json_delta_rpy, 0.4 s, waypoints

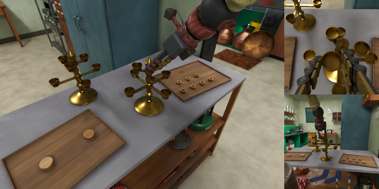R 633 -153 1050, 66 1 -75, 3 -100 1, 39. Camera 260 233 1348, 59 -51 -63, -67 -74 -2

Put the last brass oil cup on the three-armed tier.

{"arm": {"position": {"x": 2.1, "y": 6.2, "z": -12.1}, "rotation": {"roll": 0.4, "pitch": 0.0, "yaw": 0.0}, "grip": 0.22}}
